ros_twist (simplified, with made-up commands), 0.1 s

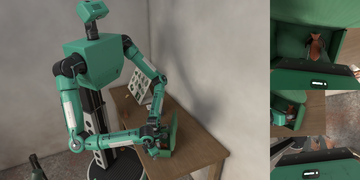R 540 -152 178, 1 22 -98, 86 -50 -10, 28. L 472 43 43, 16 8 -98, 43 -90 0, 37. Base. Camera 910 -731 1016, -54 68 -50, 81 57 -9

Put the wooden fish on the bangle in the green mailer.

right_twist: {linear: {x: 0.000, y: 0.000, z: 0.000}, angular: {x: 0.00, y: 0.00, z: 0.00}}
right_gripper: {position: 0.028}
left_twist: {linear: {x: 0.000, y: 0.000, z: 0.000}, angular: {x: 0.00, y: 0.00, z: 0.00}}
left_gripper: {position: 0.052}
cmd_vel: {linear: {x: 0.000, y: 0.000}, angular: {z: 0.00}}
